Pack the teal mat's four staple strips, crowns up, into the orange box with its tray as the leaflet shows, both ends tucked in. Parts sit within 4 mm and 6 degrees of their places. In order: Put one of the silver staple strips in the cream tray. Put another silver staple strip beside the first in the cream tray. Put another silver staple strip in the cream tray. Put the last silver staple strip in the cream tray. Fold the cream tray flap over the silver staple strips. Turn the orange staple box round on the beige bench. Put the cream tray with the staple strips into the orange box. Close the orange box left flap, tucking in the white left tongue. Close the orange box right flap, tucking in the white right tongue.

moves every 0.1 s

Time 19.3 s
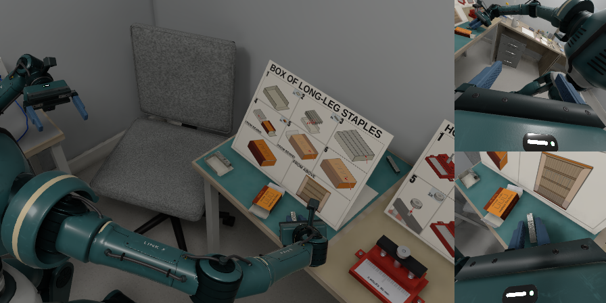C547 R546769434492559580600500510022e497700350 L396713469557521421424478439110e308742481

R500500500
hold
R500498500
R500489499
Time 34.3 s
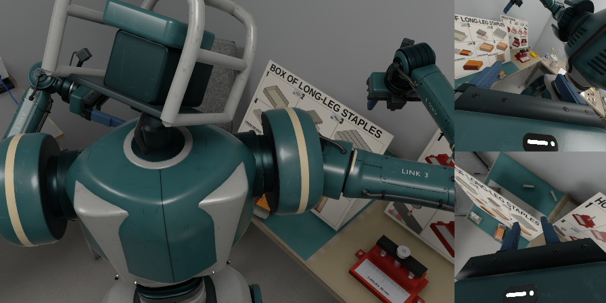C547 R592689459501591542600500499043e607650362 L452679442594521473478478405110e374707398

B498477518
B498479517
B499482515
B499485513
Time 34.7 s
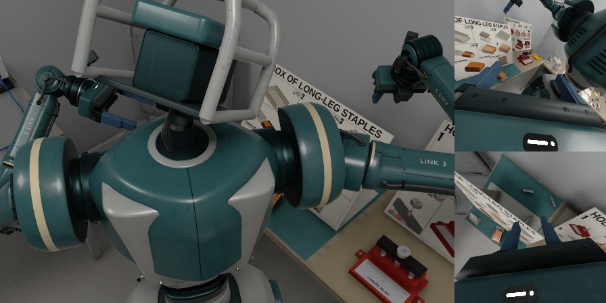C547 R595689466499591542600500504043e616650369 L456679441595521478482478404110e382707393

B499487511
B499490509
B500492506
B500495504
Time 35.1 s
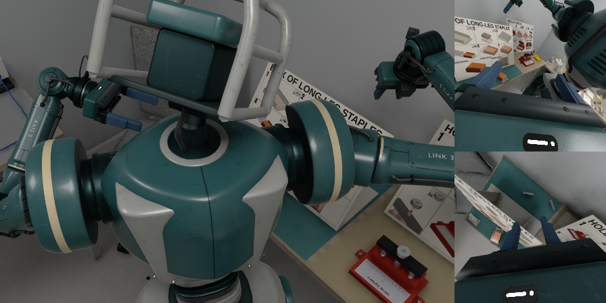C547 R597689469498591542600500506043e620650374 L459679441596521480485478404110e385707391

hold
hold
R508505506498498498500
R519511514495495496500
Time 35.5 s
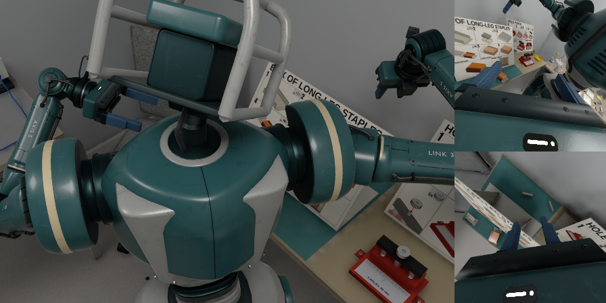C547 R599690471499591541600498508043e621650375 L458679441596521480485478404110e386707391

R527516520493493494500
R530520522493492493497
R530524521493493493500
R528529519494494493500
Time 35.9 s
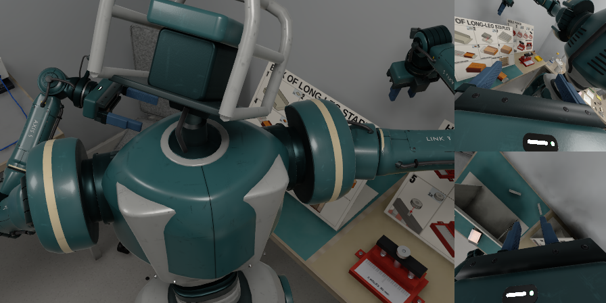C547 R610698479503595532598491519040e622649387 L458679441596521480485478404110e386707391

R523534515495495493500
R518538511496496494500
R513540507498498495500
R509542504
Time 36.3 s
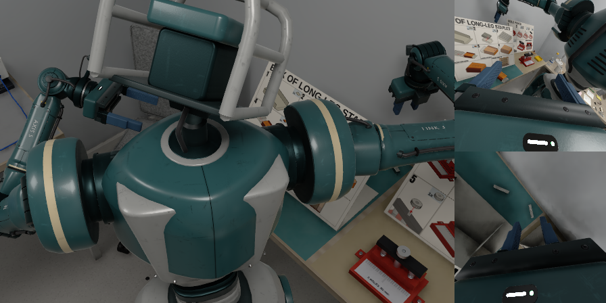C547 R619716485509596526595484525040e622649396 L458679441596521480485478404110e386707391

R506542501500500497500
R505542500500500497500
R505542500500500497500
R505543500
